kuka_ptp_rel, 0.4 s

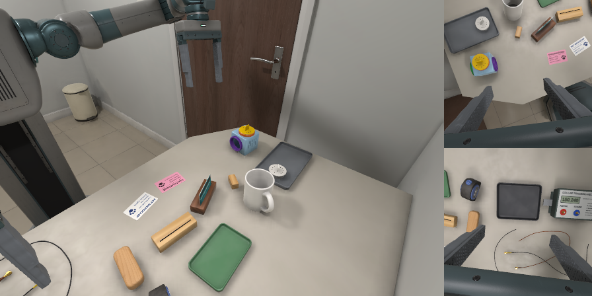R joints 96 14 -82 63 -89 101 -130, 733 -81 222, 0 0 -100, 0 -100 0, 128. L joints 4 97 15 115 104 -88 20, 466 514 266, 24 -11 -96, -15 -99 7, 100. Torso joints 654. Camera 984 57 522, -55 58 -60, 72 70 1

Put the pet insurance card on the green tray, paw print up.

R: PTP_REL {A1 -0.04, A2 0.05, A3 0.01, A4 0.22, A5 -0.01, A6 -0.05, A7 0.12}
L: PTP_REL {A1 -5.44, A2 -19.99, A3 14.16, A4 8.45, A5 -12.06, A6 -7.59, A7 -5.71}
L: GRIP(82.0)
